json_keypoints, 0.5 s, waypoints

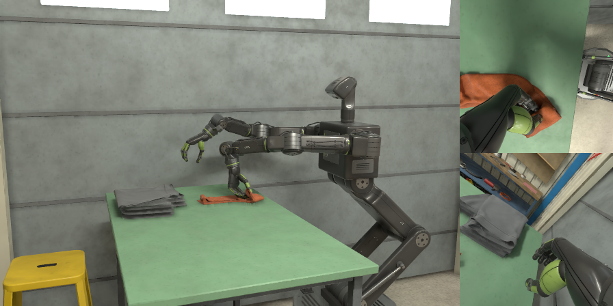R 727 -189 978, 17 2 -98, 98 3 18, 40, tips 15 19 125, 21 74 126, 4 74 125, -13 75 122, -28 76 109. L 504 31 851, -59 59 -55, -40 38 84, 0, tips 16 -43 123, 16 -59 126, 3 -56 125, -13 -50 122, -27 -52 109. Base. Camera 1027 1826 1329, -23 -96 -16, -97 23 0
{"right": {"points": [706.4, -191.0, 1095.6, 697.9, -189.7, 972.3, 756.7, -187.7, 982.7], "thumb": [14.5, 19.2, 124.8], "index": [21.3, 73.9, 125.5], "middle": [4.2, 74.1, 125.4], "ring": [-12.6, 74.7, 121.6], "little": [-28.0, 76.3, 109.4]}, "left": {"points": [574.7, -40.6, 917.1, 500.3, 34.5, 859.6, 508.2, 26.9, 842.8], "thumb": [15.8, -42.7, 122.7], "index": [15.9, -58.7, 125.7], "middle": [2.9, -56.3, 124.6], "ring": [-12.6, -50.5, 122.0], "little": [-27.3, -52.5, 109.3]}, "base": [0.0, 0.0, 0.000]}

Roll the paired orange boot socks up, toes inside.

{"right": {"points": [706.5, -190.0, 1095.7, 698.1, -189.1, 972.3, 756.8, -187.1, 982.7], "thumb": [14.6, 19.0, 124.8], "index": [21.3, 74.0, 125.5], "middle": [4.2, 74.2, 125.3], "ring": [-12.6, 74.8, 121.6], "little": [-27.9, 76.5, 109.4]}, "left": {"points": [561.7, -26.1, 940.7, 498.6, 36.4, 858.8, 513.5, 21.9, 840.9], "thumb": [14.3, -34.7, 124.3], "index": [20.9, -57.6, 125.0], "middle": [4.1, -57.1, 125.0], "ring": [-12.6, -57.9, 122.0], "little": [-27.2, -60.2, 109.3]}, "base": [-0.3, 0.0, 0.000]}
